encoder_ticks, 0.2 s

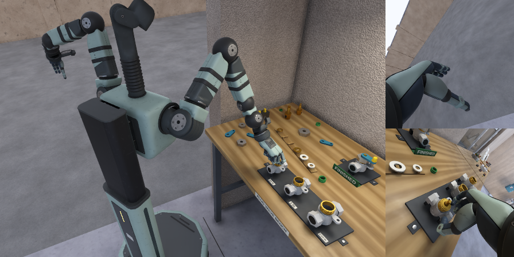R joints 138 2 -26 133 21 1 86, 320 -455 72, 10 -3 -99, -26 -96 0, 22, tips 14 16 90, 13 65 92, 6 36 62, -8 34 55. L joints 167 10 -115 111 -43 -23 -7, 75 630 319, 0 3 -100, -31 -95 -2, 81, tips 13 10 103, 18 -89 104, 3 -89 105, -11 -90 102. Torso joints 718. Base. Camera -465 -700 810, 62 53 -58, 61 -79 -7
3617,2068,1755,3556,2286,2058,3032,22,14,16,90,13,65,92,6,36,62,-8,34,55,3948,2162,742,3311,1562,1788,1970,81,13,10,103,18,-89,104,3,-89,105,-11,-90,102,718,0,0,2048

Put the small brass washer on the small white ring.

3618,2069,1753,3555,2285,2058,3028,22,14,16,91,14,62,91,6,36,62,-8,34,56,3947,2163,742,3311,1562,1788,1970,81,13,10,103,18,-89,104,3,-89,105,-11,-90,102,718,0,0,2048
